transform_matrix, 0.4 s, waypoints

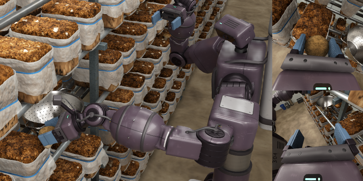R 415 -100 1381, 34 90 -26, 93 -36 -1, 94. L 581 652 1248, 87 21 -45, 23 -97 0, 66. Camera -5 1686 2035, 25 -84 -48, -95 -30 4
right matrix: 0.101 0.934 0.344 0.415 0.243 -0.358 0.901 -0.100 0.965 -0.008 -0.263 1.381; gripper: 0.094
left matrix: 0.437 0.230 0.869 0.581 0.102 -0.973 0.206 0.652 0.893 -0.002 -0.449 1.248; gripper: 0.066

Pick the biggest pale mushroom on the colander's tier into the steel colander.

left matrix: 0.446 0.131 0.885 0.567 0.057 -0.991 0.118 0.650 0.893 -0.002 -0.450 1.265; gripper: 0.063
